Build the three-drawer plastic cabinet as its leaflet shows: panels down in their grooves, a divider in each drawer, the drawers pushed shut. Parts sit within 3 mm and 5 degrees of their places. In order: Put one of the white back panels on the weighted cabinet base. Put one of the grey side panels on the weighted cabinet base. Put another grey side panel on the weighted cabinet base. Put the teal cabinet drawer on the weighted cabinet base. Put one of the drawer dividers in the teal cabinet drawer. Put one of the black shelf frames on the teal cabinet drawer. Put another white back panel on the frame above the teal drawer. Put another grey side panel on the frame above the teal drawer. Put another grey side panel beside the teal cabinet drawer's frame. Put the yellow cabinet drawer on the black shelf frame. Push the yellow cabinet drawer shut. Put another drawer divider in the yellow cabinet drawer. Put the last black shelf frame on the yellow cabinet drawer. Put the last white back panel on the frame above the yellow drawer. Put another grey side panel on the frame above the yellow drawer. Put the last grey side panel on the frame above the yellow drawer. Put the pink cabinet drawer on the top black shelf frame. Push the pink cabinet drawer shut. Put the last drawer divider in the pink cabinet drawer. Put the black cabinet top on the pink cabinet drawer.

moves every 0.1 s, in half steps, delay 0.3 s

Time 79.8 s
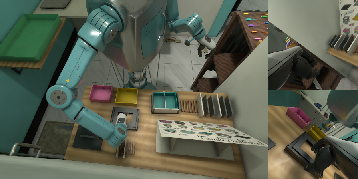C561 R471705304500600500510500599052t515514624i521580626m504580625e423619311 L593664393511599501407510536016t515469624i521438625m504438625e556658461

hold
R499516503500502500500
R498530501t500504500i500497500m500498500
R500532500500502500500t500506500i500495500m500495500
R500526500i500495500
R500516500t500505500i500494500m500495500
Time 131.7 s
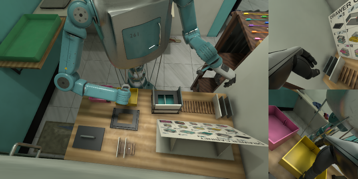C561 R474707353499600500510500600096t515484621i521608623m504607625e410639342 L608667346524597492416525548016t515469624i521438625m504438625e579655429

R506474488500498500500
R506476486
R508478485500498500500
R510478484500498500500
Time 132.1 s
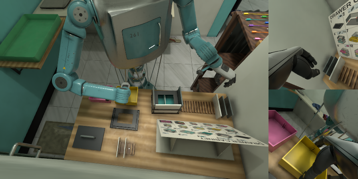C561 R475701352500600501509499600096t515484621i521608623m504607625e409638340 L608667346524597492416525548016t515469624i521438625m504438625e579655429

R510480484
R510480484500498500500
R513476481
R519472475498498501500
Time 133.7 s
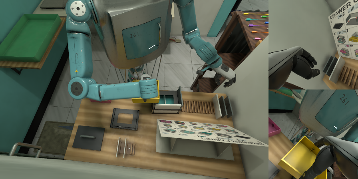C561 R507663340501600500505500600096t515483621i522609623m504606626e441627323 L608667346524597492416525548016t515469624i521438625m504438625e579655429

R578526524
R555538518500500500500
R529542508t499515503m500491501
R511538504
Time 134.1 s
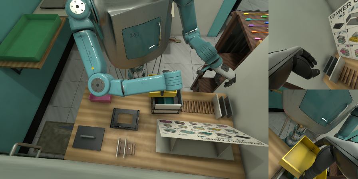C561 R529662347500600500505500600096t515484622i522609623m504607626e463622324 L608667346524597492416525548016t515469624i521438625m504438625e579655429

R501522502
R500508500
hold
hold
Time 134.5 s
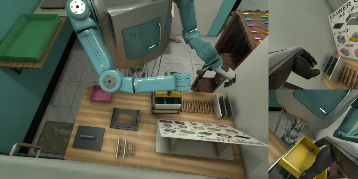C561 R537670349499600500505500600096t515484622i522609623m504607626e470624329 L608667346524597492416525548016t515469624i521438625m504438625e579655429

hold
R498504501498498496500
R499512503497498493500
R499526503t498514503i499483505
R498538501498500496500
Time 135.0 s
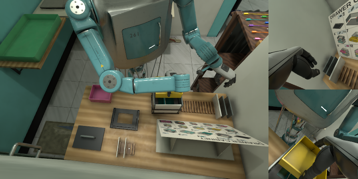C561 R537671349500600500505500600096t515484622i522609623m504607626e470624329 L608667346524597492416525548016t515469624i521438625m504438625e579655429

R500544500
R499544498
R500538500
R500528500
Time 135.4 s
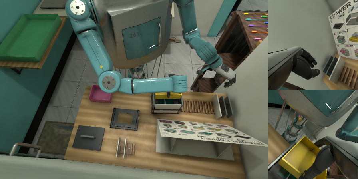C561 R537676349503600499504501600096t515484621i522609623m504607626e468627330 L608667346524597492416525548016t515469624i521438625m504438625e579655429

R500514500
R500506500
hold
hold
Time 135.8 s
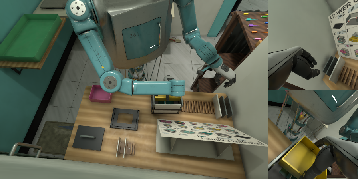C561 R537684349504600498504501600096t514484621i522609623m504607626e469630332 L608667346524597492416525548016t515469624i521438625m504438625e579655429

hold
R501502502
R499506503
R499510503
R498510501
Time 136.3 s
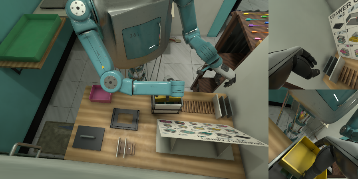C561 R537685349504600498504502600096t514484621i522609623m504607626e469630332 L608667346524597492416525548016t515469624i521438625m504438625e579655429

R500510500
R498508501
R496504500
R497504499499502503500
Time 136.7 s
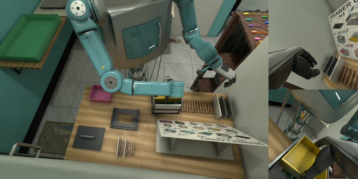C561 R536687350504600498504501600096t514484621i522609623m504607626e469631333 L608667346524597492416525548016t515469624i521438625m504438625e579655429

R502504499499502507500
R504506500500500509500
R504506500
R503506501t499514503i499482505
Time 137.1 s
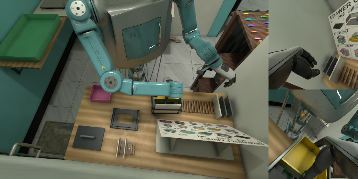C561 R536689350502600498504502600096t514484621i522609623m504607626e468631333 L608667346524597492416525548016t515469624i521438625m504438625e579655429

R502504499501500502500
R500504500
hold
hold
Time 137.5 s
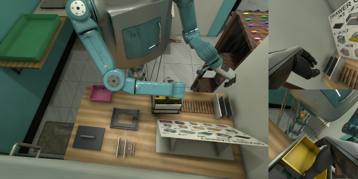C561 R537690350499600498504502600096t514484621i522609623m504607626e471630334 L608667346524597492416525548016t515469624i521438625m504438625e579655429

hold
R500500500
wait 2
R500500500
Rt500508502i500490504m500494501
Rt500501500i500498500m500499500
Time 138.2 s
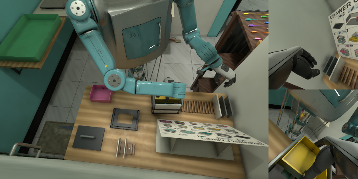C561 R537689350498600499504501600096t515484621i522609623m504607626e472630334 L608667346524597492416525548016t515469624i521438625m504438625e579655429

Rt500499500i500501500m500501500
Rt500499499i500501499m500502499
Rt500499499i500503498m500503498
Rt500498498i500505497m500503498
Rt500495496i500509494m500507495
Rt500496497i500511493
Rt500500499i500509494
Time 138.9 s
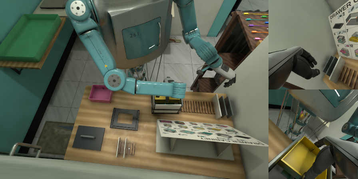C561 R537689350498600499504501600096t515480620i522610623m504609624e472630334 L608667346524597492416525548016t515469624i521438625m504438625e579655429

Rt501502501i500504497
R500500500497500499500i500502498
R501496497493500499500i500502498
R500492496490498498500t500501500i500503498
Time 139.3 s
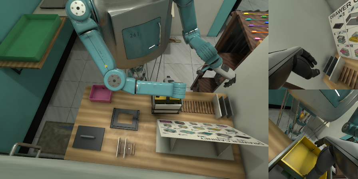C561 R537689350498600499504501600096t515477617i521616619m504615620e472630334 L608667346524597492416525548016t515469624i521438625m504438625e579655429

R500492496488498499500
R500494500487500500500
R501494502487500500500
R501494502487500500500
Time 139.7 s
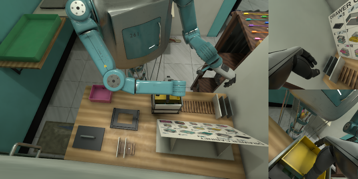C561 R537688349499600493504507600096t516479618i521614620m504615620e471630334 L608667346524597492416525548016t515469624i521438625m504438625e579655429

R501494502487500500500
R501494502487500502500
R500494500489500501500
R499496494491500500500i500504497
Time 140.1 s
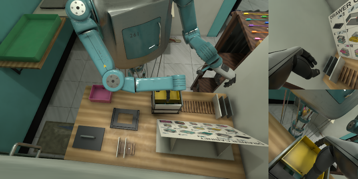C561 R537687349499599483504517599096t515479618i521614620m504615620e471629333 L608667346524597492416525548016t515469624i521438625m504438625e579655429

R499498480i500503497
R499500470498500501500
R499500470i500503497
R499500474
